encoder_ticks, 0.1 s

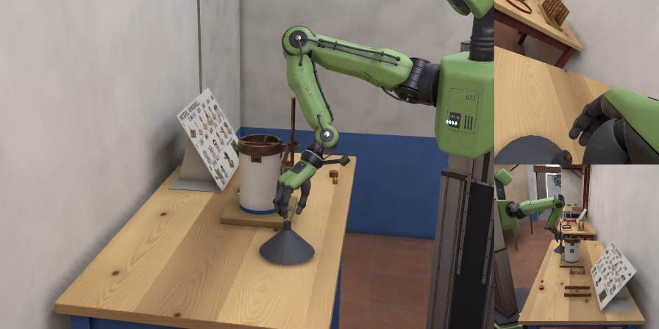R joints -52 121 136 -56 125, 414 -322 924, 11 -8 -99, 98 -15 12, 39, tips 15 20 124, 23 74 125, 7 73 125, -10 40 66. Torso joints 708. Base. Camera 1681 716 1643, -68 -65 -34, -69 73 0
1459,3419,3590,1414,3469,39,15,20,124,23,74,125,7,73,125,-10,40,66,708,0,0,2048

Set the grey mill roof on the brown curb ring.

1439,3447,3533,1500,3503,39,15,20,124,23,74,125,6,74,125,-10,40,66,708,0,0,2048
